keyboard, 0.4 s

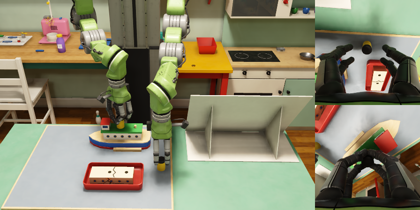R -148 680 1006, 0 100 0, -75 0 66, 0, tips 19 -5 146, 18 7 146, -18 9 146, -18 -8 146. L 10 724 853, 0 100 0, 1 0 -100, 68, tips 19 42 146, 18 -42 146, -18 -42 146, -18 42 146. Base. Camera 1585, 0 52 85, 100 0 0

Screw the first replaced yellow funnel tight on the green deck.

R> e48 thumb 0 4 -3 index 0 -5 -4 middle 0 -5 -3 ring 0 5 -3
